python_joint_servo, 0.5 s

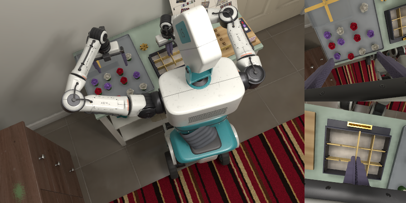R joints 98 3 -103 78 -75 81 63, 447 35 87, -7 -1 -100, -15 99 0, 2. L joints -8 117 28 115 122 -94 35, 344 356 270, 0 0 -100, 0 -100 0, 128. Torso joints 280. Base. Camera -426 207 1461, 40 0 -92, -24 -96 -11
right.servo_j([1.717, 0.057, -1.798, 1.360, -1.315, 1.417, 1.104])
right.gripper.move(0.002)
left.servo_j([-0.143, 2.043, 0.481, 2.012, 2.127, -1.633, 0.609])
left.gripper.move(0.128)
torso.move(0.280)
base.move(0.000, 0.000, 0.000)

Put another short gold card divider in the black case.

right.servo_j([1.703, 0.047, -1.811, 1.354, -1.327, 1.407, 1.105])
right.gripper.move(0.000)
left.servo_j([-0.142, 2.042, 0.480, 2.012, 2.126, -1.633, 0.609])
